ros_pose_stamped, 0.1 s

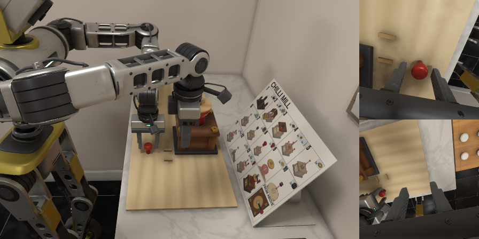R 518 -145 260, 0 0 -100, 16 -99 0, 42. L 389 46 47, 0 0 -100, -99 -17 0, 48. Camera 531 -693 706, -4 81 -58, 99 9 6
right_pose: {position: {x: 0.5184, y: -0.1450, z: 0.2598}, orientation: {x: 0.997, y: 0.083, z: -0.001, w: 0.000}}
right_gripper: {position: 0.0417}
left_pose: {position: {x: 0.3885, y: 0.0458, z: 0.0473}, orientation: {x: -0.765, y: 0.644, z: 0.000, w: 0.001}}
left_gripper: {position: 0.0476}

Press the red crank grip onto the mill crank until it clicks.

left_pose: {position: {x: 0.3884, y: 0.0458, z: 0.0476}, orientation: {x: -0.765, y: 0.644, z: 0.000, w: 0.001}}
